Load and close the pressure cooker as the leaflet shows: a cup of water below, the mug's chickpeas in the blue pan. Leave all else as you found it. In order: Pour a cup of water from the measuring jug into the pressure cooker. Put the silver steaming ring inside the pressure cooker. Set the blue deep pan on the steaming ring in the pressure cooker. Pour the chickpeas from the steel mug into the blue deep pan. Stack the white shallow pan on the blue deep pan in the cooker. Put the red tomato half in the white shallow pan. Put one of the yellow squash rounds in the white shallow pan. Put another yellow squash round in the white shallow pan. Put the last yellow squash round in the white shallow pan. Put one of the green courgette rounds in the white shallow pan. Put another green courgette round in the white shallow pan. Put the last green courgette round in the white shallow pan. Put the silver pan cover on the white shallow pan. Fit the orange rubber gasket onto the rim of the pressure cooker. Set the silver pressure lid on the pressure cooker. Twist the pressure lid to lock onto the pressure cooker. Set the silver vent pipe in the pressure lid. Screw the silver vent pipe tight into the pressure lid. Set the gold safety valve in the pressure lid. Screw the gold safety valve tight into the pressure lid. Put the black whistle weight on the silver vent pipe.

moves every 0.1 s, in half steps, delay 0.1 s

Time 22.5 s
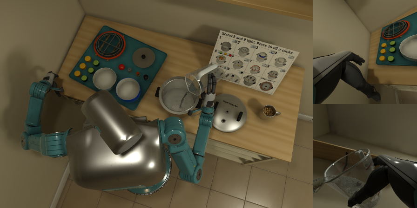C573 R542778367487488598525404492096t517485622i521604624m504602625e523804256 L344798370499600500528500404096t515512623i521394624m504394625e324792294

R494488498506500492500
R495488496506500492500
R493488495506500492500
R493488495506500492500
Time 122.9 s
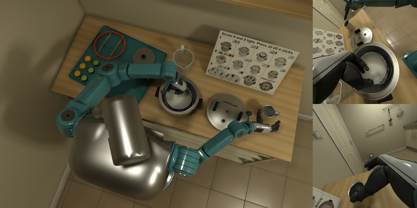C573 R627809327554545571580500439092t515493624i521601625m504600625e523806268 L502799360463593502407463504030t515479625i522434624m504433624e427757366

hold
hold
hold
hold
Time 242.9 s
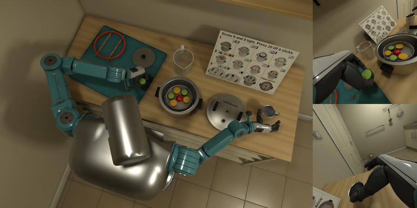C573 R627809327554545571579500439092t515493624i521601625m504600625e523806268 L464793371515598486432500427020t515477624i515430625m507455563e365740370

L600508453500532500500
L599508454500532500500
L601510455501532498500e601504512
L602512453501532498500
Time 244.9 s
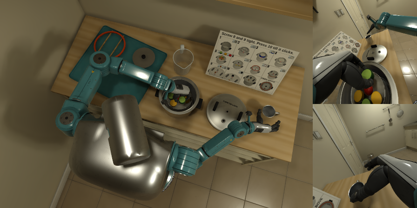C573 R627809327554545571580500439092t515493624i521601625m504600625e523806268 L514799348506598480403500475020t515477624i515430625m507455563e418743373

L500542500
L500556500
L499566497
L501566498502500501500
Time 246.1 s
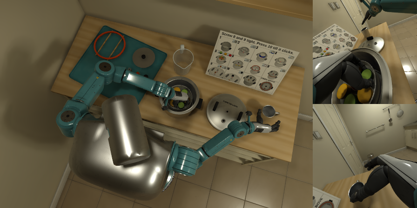C573 R627809327554545571580500439092t515493624i521601625m504600625e523806268 L514822347505598480403500475020t515477624i515430625m507455563e419757369

Lt500493499i501508498
Lt500497500i501503500
Lt500501500i500499500
Lt500501500i500498500
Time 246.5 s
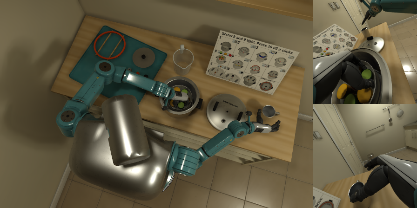C573 R627809327554545571580500439092t515493624i521601625m504600625e523806268 L514822347505598480403500475021t515478624i515429626m507455563e419757369

Lt500502500i500498500
Lt500502500i500498500
Lt500502500i500498500
Li500497500m500500501
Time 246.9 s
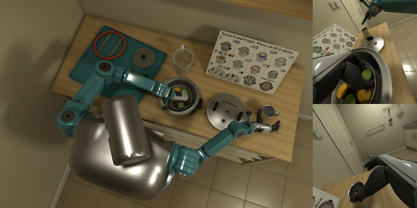C573 R627809327554545571580500439092t515493624i521601625m504600625e523806268 L514822347505598480403500475025t515481624i515427626m507455563e419757369

Li500498500m500501505
Li500499500m500501507
Lm500501507
Lm500500506
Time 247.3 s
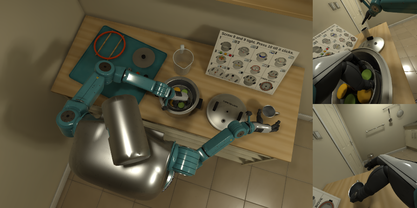C573 R627809327554545571580500439092t515493624i521601625m504600625e523806268 L514822347505598480403500475026t515481624i515424626m507457568e419757369

hold
Lm500500503
L500498500
L500490500
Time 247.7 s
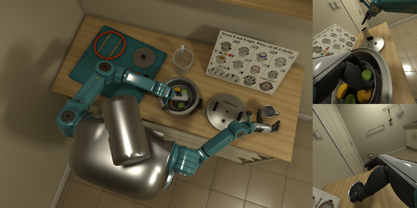C573 R627809327554545571580500439092t515493624i521601625m504600625e523806268 L514822347505598480403500475026t515481624i515424626m507457574e419757369

L500480500
L499460502e498470510
L498442506e496458514
L497426518e489450517
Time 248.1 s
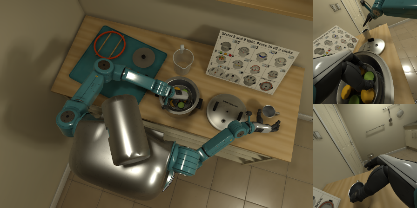C573 R627809327554545571580500439092t515493624i521601625m504600625e523806268 L514815348505598480403500474026t515482624i515424626m507457574e419754370

L494418526e486446518
L493420527
L493434521
L496454516
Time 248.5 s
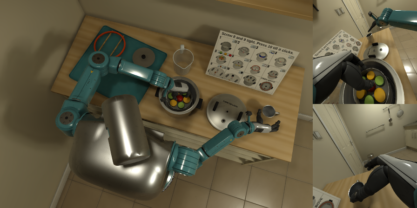C573 R627809327554545571580500439092t515493624i521601625m504600625e523806268 L513799353505598480403500474026t515482624i515424626m507457574e416744374

L498472510
L500488506
hold
L500500500
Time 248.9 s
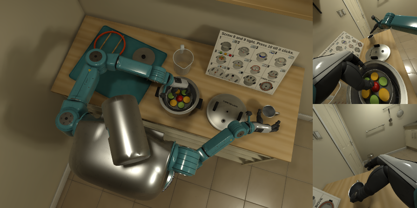C573 R627809327554545571580500439092t515493624i521601625m504600625e523806268 L512794355505598480403500475026t515482624i515424626m507457574e415740375

hold
hold
hold
L494502508500498500500
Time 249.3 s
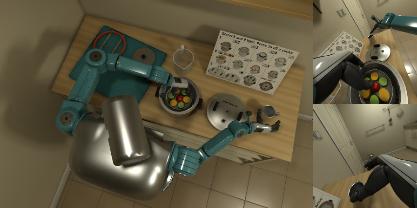C573 R627809327554545571580500439092t515493624i521601625m504600625e523806268 L512794354505598480403500475026t515482624i515424626m507457574e415740375

L487506521500494500500
L472514541502486501500
L460520559503480503500
L450522574505474504500e451498508
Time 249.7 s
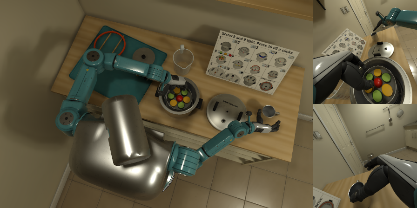C573 R627809327554545571580500439092t515493624i521601625m504600625e523806268 L507796362506598482406499466026t515482624i515424626m507457574e409741376

L443522585505470504500e449496507
L440520588505468504500
L439520590504468506500
L438518591506468507500
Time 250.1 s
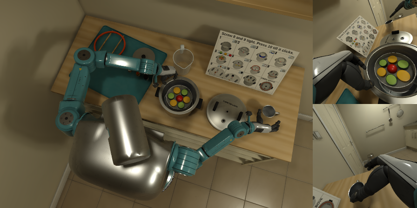C573 R627809327554545571580500439092t515493624i521601625m504600625e523806268 L496800378507599486415498448026t515482624i515424626m507457574e401741377

L440514592506468507500
L440510592505468504500
L438510591505468504500e470496499
L439520590507468505500e475496498
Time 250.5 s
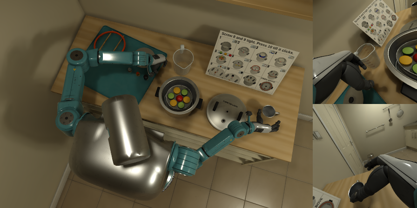C573 R627809327554545571580500439092t515493624i521601625m504600625e523806268 L483803398506599490429497430026t515482624i515424626m507457574e392741377

L442530588507470505500
L443540585507470505500
L446546584505470504500
L447550582505472504500
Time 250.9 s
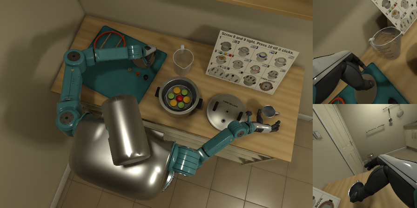C573 R627809327554545571580500439092t515493624i521601625m504600625e523806268 L471810417504600495447498415026t515482624i515424626m507457574e388743376

L448552578505474504500
L455550568505476504500
L463546558505478504500
L472532542503484503500
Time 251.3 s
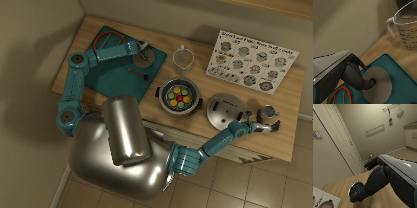C573 R627809327554545571580500439092t515493624i521601625m504600625e523806268 L459822434501600499465499406026t515482624i515424626m507457574e391750375

L483520525502492501500e513504499
L493508512502496501500
hold
hold
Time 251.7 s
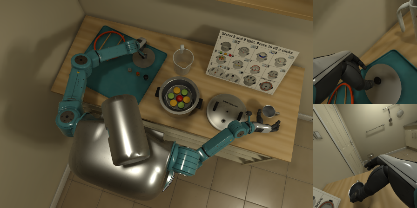C573 R627809327554545571580500439092t515493624i521601625m504600625e523806268 L457825437500600500469500405026t515482624i515424626m507457574e393750375

hold
hold
L498508499
L497520497
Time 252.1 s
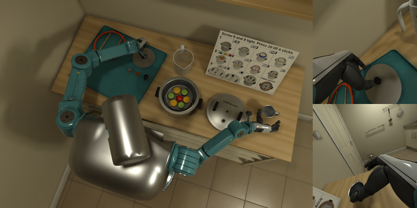C573 R627809327554545571580500439092t515493624i521601625m504600625e523806268 L457825437500600500469500405026t515482624i515424626m507457574e393751375

L495538496
L495550496
L496554498
L498550499
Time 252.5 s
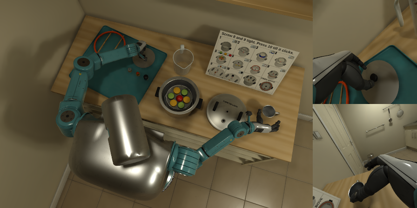C573 R627809327554545571580500439092t515493624i521601625m504600625e523806268 L456834437500600500469500405026t515482624i515424626m507457574e395756373

L500538500
L500526500
L500512500
hold
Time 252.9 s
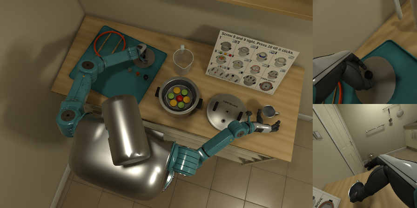C573 R627809327554545571580500439092t515493624i521601625m504600625e523806268 L456840437500600500469500405026t515482624i515424626m507457574e398760372

hold
Lt500495500i500506500
hold
Lt500495500i500506500
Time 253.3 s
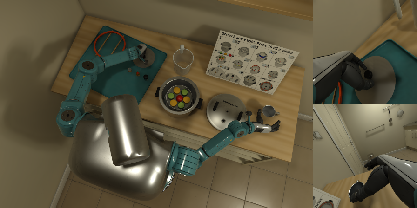C573 R627809327554545571580500439092t515493624i521601625m504600625e523806268 L456840437500600500469500405023t515480624i515427626m507457574e398760372

Lt500496500i500506500
Lt500496500i500506500
Lt500496500i500506500
Lt500496500i500506500
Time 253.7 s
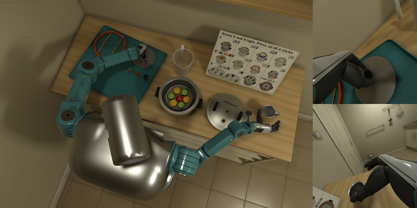C573 R627809327554545571580500439092t515493624i521601625m504600625e523806268 L456840437500600500469500405013t515474624i515435626m507457574e398760372

Lt500496500
Lt500497499i501505498
L501502498t501490497i502512496m500500498
Lt501483495i503518494m500500497
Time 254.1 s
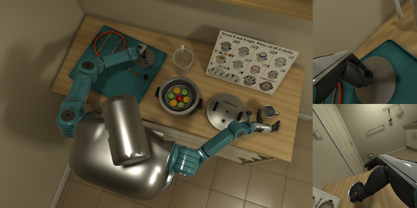C573 R627809327554545571580500439092t515493624i521601625m504600625e523806268 L456840437500600500469500405012t515473625i515437626m507457574e398760372

Lt502480494i503520493
L500500500m500500497
Lt502480494m500500497
Lm500500497
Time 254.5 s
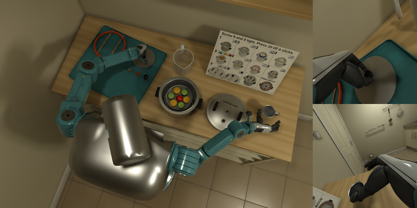C573 R627809327554545571580500439092t515493624i521601625m504600625e523806268 L456840437500600500469500405010t515472624i515438625m507456571e398760372

Lm500500497
hold
Lm500500497
hold
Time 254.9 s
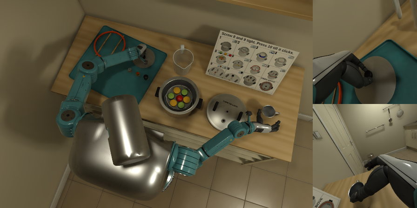C573 R627809327554545571580500439092t515493624i521601625m504600625e523806268 L456840437500600500469500405010t515472624i515438625m507456567e398760372

Lm500500497
L500494500
L500484500
L500464500m500499498
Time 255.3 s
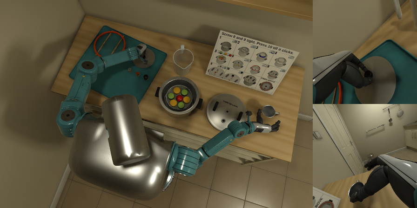C573 R627809327554545571580500439092t515493624i521601625m504600625e523806268 L456839437500600500469500405010t515472624i515438625m507456564e397759372

L500442500e475464513
L503420497e470452516
L510406487500504500500e466446514
L520402473500508500500e469446511
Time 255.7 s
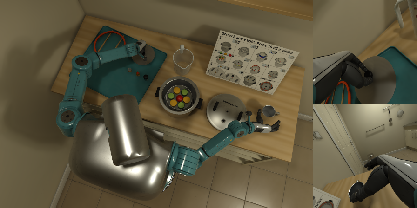C573 R627809327554545571580500439092t515493624i521601625m504600625e523806268 L456827436500600500469500405011t515472624i515438625m507455563e393753374

L528408458500512500500e475454507
L538418444500516500500e484458506
L546428437500520500500e493462506
L548436431497520501500e500466504
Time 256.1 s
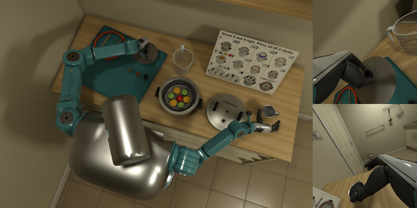C573 R627809327554545571580500439092t515493624i521601625m504600625e523806268 L463808426500600501460501408011t515472624i515438625m507455562e387743376

L552440426498520499500e509472504
L556448423500522500500e514474504
L557458420500524500500e520478504
L559470416499524502500e529484503
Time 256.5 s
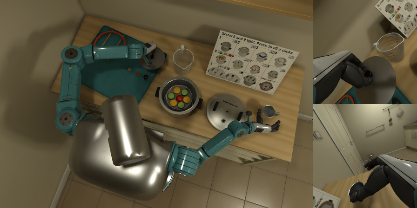C573 R627809327554545571580500439092t515493624i521601625m504600625e523806268 L474796411500600501446501416011t515472624i515438625m507455562e389737377

L561480415498526499500e538492503
L562492413498526499500e540498502
L562500413500526500500e548502500
L562504413500526500500e553504498
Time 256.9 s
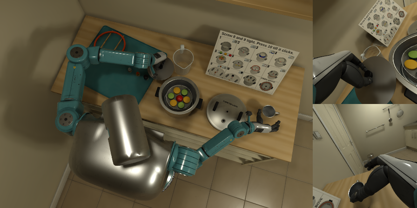C573 R627809327554545571580500439092t515493624i521601625m504600625e523806268 L489793390500600500430500429011t515472624i515438625m507455562e398735377

L562508413498526499500e554506496
L560510412498524499500
L560512412500524500500
L557512420500524500500
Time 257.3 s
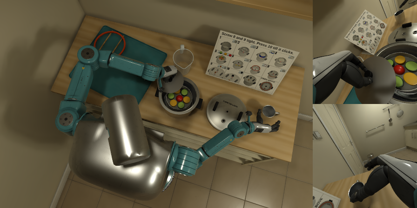C573 R627809327554545571580500439092t515493624i521601625m504600625e523806268 L500794374500600500419500441011t515472624i515438625m507455562e407736376

L551510430500522500500
L540508445500516500500
L526504463498510499500
L513502479498506499500e515496495
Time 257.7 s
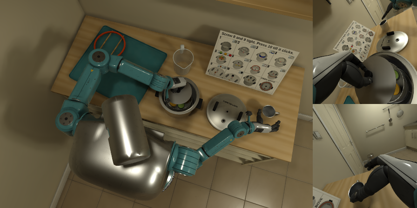C573 R627809327554545571580500439092t515493624i521601625m504600625e523806268 L510797360500600500412500453011t515472624i515438625m507455562e419738374

hold
hold
hold
hold
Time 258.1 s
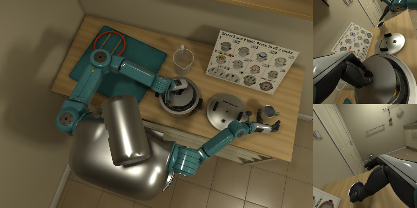C573 R627809327554545571580500439092t515493624i521601625m504600625e523806268 L511797359500600500411500455011t515472624i515438625m507455562e420738373

hold
L502510501503500497500
L502524501505500493500
L502542501506500490500
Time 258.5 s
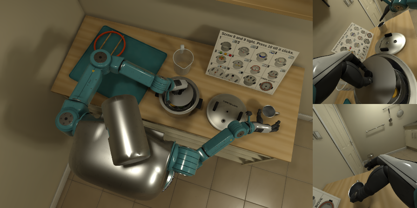C573 R627809327554545571580500439092t515493624i521601625m504600625e523806268 L511799359502600501411503455011t515472624i515438625m507455562e420740373

L503554503508500486500
L503552503506500490500
L501542503502500494500
L498528499
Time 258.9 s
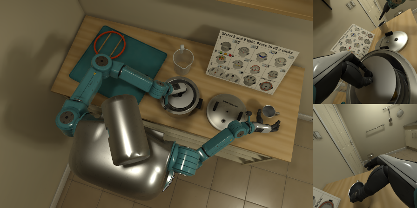C573 R627809327554545571580500439092t515493624i521601625m504600625e523806268 L512809360509599505411511455011t515472624i515438625m507455562e418749372

L493518497
L491508496
L489502495
L493500495
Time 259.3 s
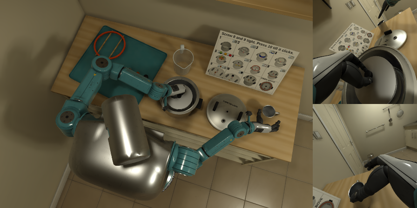C573 R627809327554545571580500439092t515493624i521601625m504600625e523806268 L511812359510599505411511455011t515472624i515438625m507455562e417751372

L498502499499500502500e504492502
L500502500498500504500
L502502501498500504500
L502502501498500504500
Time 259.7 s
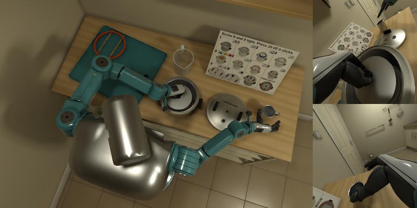C573 R627809327554545571580500439092t515493624i521601625m504600625e523806268 L510812359508600504411509455011t515472624i515438625m507455562e418750372

L502502501498500504500
L502500501498500504500
L502502501498500504500
L502502501498500504500
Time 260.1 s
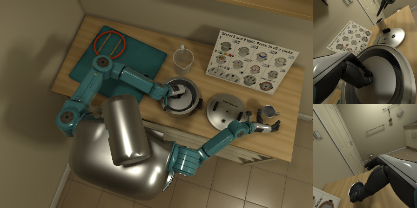C573 R627809327554545571580500439092t515493624i521601625m504600625e523806268 L510813359505600503411506455011t515472624i515438625m507455562e419749372

L502502501498500504500
L502502501498500504500
L502502501498500504500
L502502501498500504500
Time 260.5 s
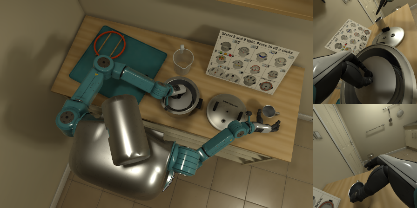C573 R627809327554545571580500439092t515493624i521601625m504600625e523806268 L511814359503600502411503455011t515472624i515438625m507455562e420749371

L502502501497500503500
L500502500
L500502500499500502500
hold
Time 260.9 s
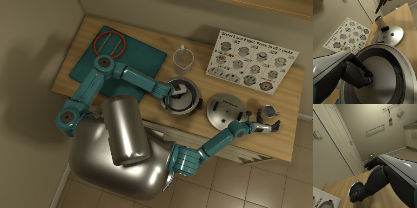C573 R627809327554545571580500439092t515493624i521601625m504600625e523806268 L511814359501600501411501455011t515472624i515438625m507455562e421748371

hold
hold
Lt503480494i503518494
hold
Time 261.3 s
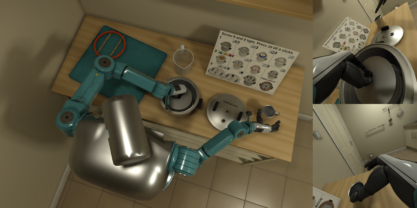C573 R627809327554545571580500439092t515493624i521601625m504600625e523806268 L511814359500600501411500455011t515472624i515438625m507455562e421748371

hold
Lt501490497i501510497
Lt499500500i500501500
Lt500501500i500499500
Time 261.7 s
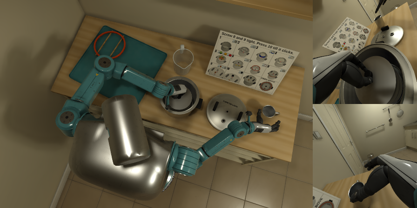C573 R627809327554545571580500439092t515493624i521601625m504600625e523806268 L511814359500600501411500455011t516472624i515438626m507455562e421748371

Lt500502500i500499500
Lt500502500i500498500
Lt500503500i500498500
Lt500506500i500491499m500501504
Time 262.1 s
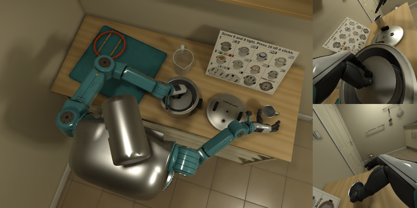C573 R627809327554545571580500439092t515493624i521601625m504600625e523806268 L511814359500600501411500455015t515475624i515435626m507455562e421748371

Lt500504500i500493499
Lt500502500m499499507
Lm499500506
Lm499500506
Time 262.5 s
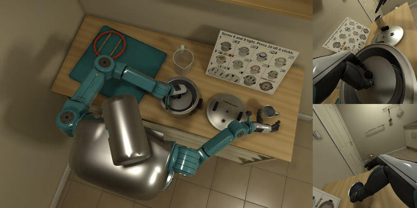C573 R627809327554545571580500439092t515493624i521601625m504600625e523806268 L511814359500600501411500455022t515479624i515428625m506456569e421748371

Lm500500502
L500494500m500500502
L500486500m500500502
L500466500
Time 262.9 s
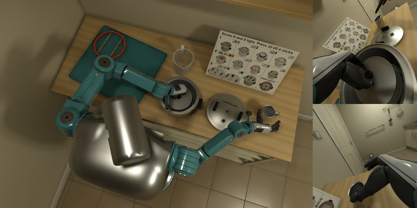C573 R627809327554545571580500439092t515493624i521601625m504600625e523806268 L511813359500600501411500455022t515479624i515428625m506456572e421748371

L500444500m500500502
L500428500e499452508
L500424500e499450508
L500436500e498458506
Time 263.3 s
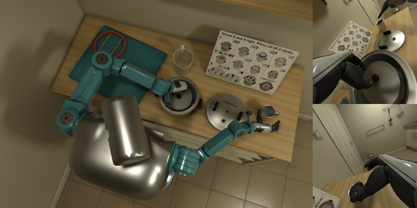C573 R627809327554545571580500439092t515493624i521601625m504600625e523806268 L511801359500600501411501455022t515479624i515428625m506456574e421742373

L500456500
L500476500
L500492500
hold
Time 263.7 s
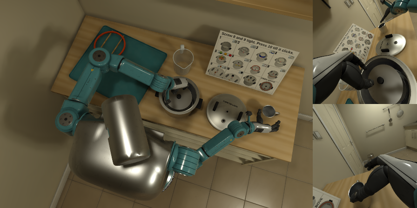C573 R627809327554545571580500439092t515493624i521601625m504600625e523806268 L511793359500600501411501455022t515479624i515428625m506456574e420735373

hold
hold
hold
Lt500501500i500498501
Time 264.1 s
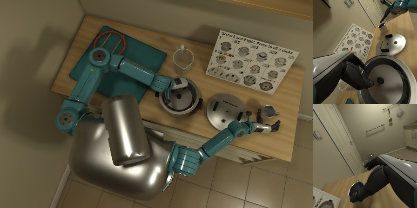C573 R627809327554545571580500439092t515493624i521601625m504600625e523806268 L511793359500600501411500455022t515479624i515428625m506456574e420735373

Lt500508501i501490502m500499510
Lt500520502i502480502m498487534
Lt500528500i503473499m497459548
Lt500525497i505477497m498445539
